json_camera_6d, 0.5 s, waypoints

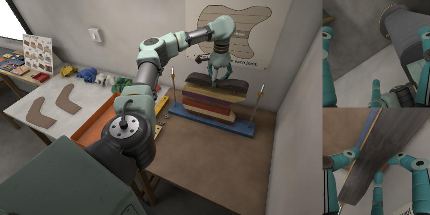R 257 -127 828, 10 70 70, 47 -66 59, 45, tips 0 -39 147, 20 17 144, -20 17 144. L -542 170 277, 11 71 70, 59 -61 52, 142, tips 0 82 147, 71 -41 147, -71 -41 147. Base. Camera 787, -11 -71 -70
{"right": {"position": [0.257, -0.127, 0.828], "rotation": [-0.877, -0.267, 0.399, 0.468, -0.658, 0.590], "gripper": 0.045, "thumb": [0.000, -0.039, 0.147], "index": [0.020, 0.017, 0.144], "middle": [-0.020, 0.017, 0.144]}, "left": {"position": [-0.542, 0.170, 0.277], "rotation": [-0.797, -0.357, 0.487, 0.594, -0.611, 0.523], "gripper": 0.142, "thumb": [0.000, 0.082, 0.147], "index": [0.071, -0.041, 0.147], "middle": [-0.071, -0.041, 0.147]}, "base": [0.000, 0.000, 0.000]}

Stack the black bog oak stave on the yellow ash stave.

{"right": {"position": [0.258, -0.126, 0.826], "rotation": [-0.874, -0.292, 0.388, 0.478, -0.654, 0.586], "gripper": 0.031, "thumb": [0.000, -0.023, 0.143], "index": [0.015, 0.008, 0.141], "middle": [-0.015, 0.009, 0.141]}, "left": {"position": [-0.542, 0.171, 0.277], "rotation": [-0.797, -0.358, 0.486, 0.594, -0.612, 0.523], "gripper": 0.142, "thumb": [0.000, 0.082, 0.147], "index": [0.071, -0.041, 0.147], "middle": [-0.071, -0.041, 0.147]}, "base": [0.000, 0.000, 0.001]}
